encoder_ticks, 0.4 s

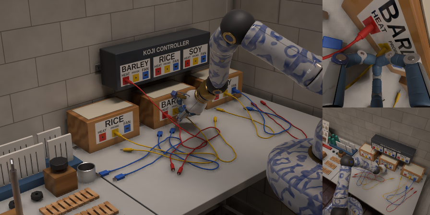R joints -29 57 -38 105 146 28 -60, 696 -4 845, 73 -2 -68, 30 -89 35, 1, tips 0 -8 133, 5 4 130, -8 7 133. Torso joints 533. Base. Camera -500 1107 1548, 70 -60 -38, -65 -76 -1
1715,2693,1617,3244,3714,2369,1362,1,0,-8,133,5,4,130,-8,7,133,533,0,0,2048

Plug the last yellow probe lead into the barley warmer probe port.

1732,2704,1629,3205,3695,2350,1377,0,0,4,125,-3,-2,123,5,-3,122,533,0,0,2048
